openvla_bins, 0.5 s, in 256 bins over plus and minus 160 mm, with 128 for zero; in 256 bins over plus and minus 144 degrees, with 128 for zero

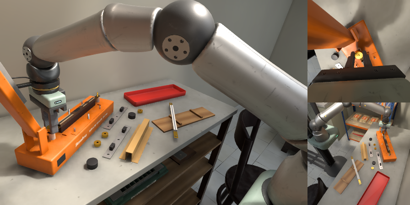R -306 72 576, -13 88 45, -79 -37 49, 24. Base. Camera 465, 13 -88 -45

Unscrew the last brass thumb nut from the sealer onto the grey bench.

128 126 127 135 84 105 1 128 128 128
